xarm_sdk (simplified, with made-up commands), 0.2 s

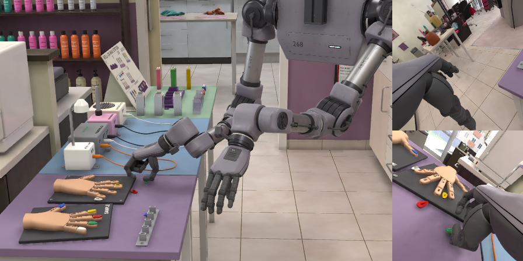R 440 -446 12, 17 -19 -97, 46 -85 25, 10, tips 16 29 108, 22 65 110, 5 43 74, -11 40 66, -27 37 59. L 675 18 139, 14 -4 -99, -99 -11 -14, 96, tips 15 12 123, 26 -105 124, 5 -106 125, -16 -106 122, -40 -102 103. Base. Camera 1788 748 739, -78 -55 -30, -57 82 -2
right.set_servo_cartesian([439.6, -446.4, 12.5, 165.6, -3.4, 29.4])
right.set_gripper_position(89)
right.move_thumb(15.5, 29.0, 108.1)
right.move_index(22.5, 64.6, 109.8)
right.move_middle(5.0, 43.4, 74.5)
right.move_ring(-11.3, 40.0, 65.9)
right.move_little(-27.0, 37.4, 59.4)
left.set_servo_cartesian([675.4, 17.5, 138.8, -172.2, -3.0, -84.3])
left.set_gripper_position(850)
left.move_thumb(15.0, 12.0, 123.1)
left.move_index(25.9, -105.5, 124.4)
left.move_middle(5.0, -106.2, 125.3)
left.move_ring(-16.1, -106.3, 121.7)
left.move_little(-39.7, -102.0, 103.2)
base.move(0.0, 0.0, 0.0)

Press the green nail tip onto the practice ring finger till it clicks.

right.set_servo_cartesian([439.5, -446.6, 11.9, 165.5, -3.4, 29.4])
right.set_gripper_position(96)
right.move_thumb(15.4, 28.8, 108.5)
right.move_index(22.0, 64.2, 109.7)
right.move_middle(5.0, 43.4, 74.6)
right.move_ring(-11.4, 40.0, 66.0)
right.move_little(-27.0, 37.4, 60.0)
left.set_servo_cartesian([675.2, 17.6, 138.8, -172.2, -2.9, -84.3])
left.move_index(25.9, -105.4, 124.4)
base.move(-0.1, 0.0, 0.0)
